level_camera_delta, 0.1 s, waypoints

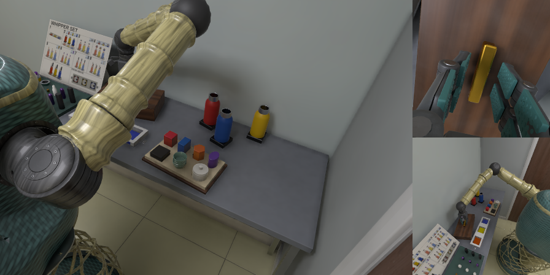R -299 656 1130, 0 100 2, 17 -2 99, 38. Base. Camera 765, 7 63 77, 99 -10 0

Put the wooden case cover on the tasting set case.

R499513499500502500500 B500500500
